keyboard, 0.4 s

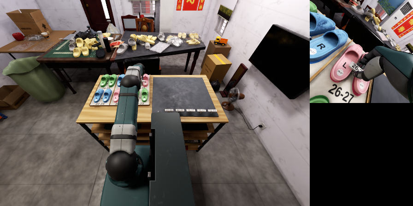R -135 689 873, -1 100 1, 2 -1 100, 16, tips 17 28 125, 22 59 126, 4 60 126. Base. Head -90 50. Camera 746, 0 77 64, 100 0 0

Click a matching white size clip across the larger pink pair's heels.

> a2 r10 s13 z16 thumb -1 -9 1 index 0 13 0 middle 0 10 0
